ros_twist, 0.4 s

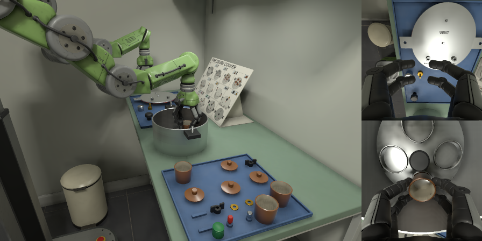R 590 55 63, 0 0 -100, -68 74 0, 38, tips 19 -26 147, 18 28 146, -18 26 146, -18 -24 146. L 503 531 146, 0 0 -100, 100 -2 0, 24, tips 18 20 131, 18 -20 131, -18 -20 131, -18 20 131. Base. Camera 298 -759 465, 28 87 -41, 95 -31 -1

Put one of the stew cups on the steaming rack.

right_twist: {linear: {x: 0.000, y: 0.000, z: -0.007}, angular: {x: 0.00, y: 0.00, z: 0.00}}
right_gripper: {position: 0.024}
right_thumb: {thumb_x: 0.000, thumb_y: 0.000, thumb_z: 0.000}
right_index: {index_x: 0.000, index_y: 0.002, index_z: 0.001}
right_middle: {middle_x: 0.000, middle_y: 0.000, middle_z: 0.000}
right_ring: {ring_x: 0.000, ring_y: 0.000, ring_z: 0.000}
left_twist: {linear: {x: -0.001, y: 0.000, z: 0.000}, angular: {x: 0.00, y: 0.00, z: 0.00}}
left_gripper: {position: 0.024}
left_thumb: {thumb_x: 0.000, thumb_y: 0.000, thumb_z: 0.000}
left_index: {index_x: 0.000, index_y: 0.000, index_z: 0.000}
left_middle: {middle_x: 0.000, middle_y: 0.000, middle_z: 0.000}
left_ring: {ring_x: 0.000, ring_y: 0.000, ring_z: 0.000}
cmd_vel: {linear: {x: 0.000, y: 0.000}, angular: {z: 0.000}}
